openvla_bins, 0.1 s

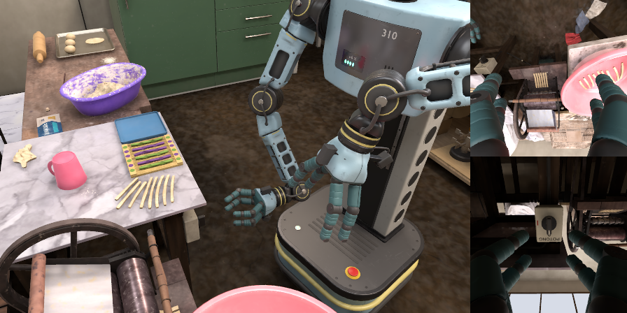R -6 162 1083, -92 25 -30, 39 56 -73, 48, tips 19 -32 131, 19 33 131, -19 32 131, -19 -32 131. L 145 87 638, -32 80 50, 27 58 -77, 112, tips 19 66 131, 19 -66 131, -19 -66 131, -19 66 131. Base. Camera 1259, -1 -79 -61

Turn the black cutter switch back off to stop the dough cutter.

done
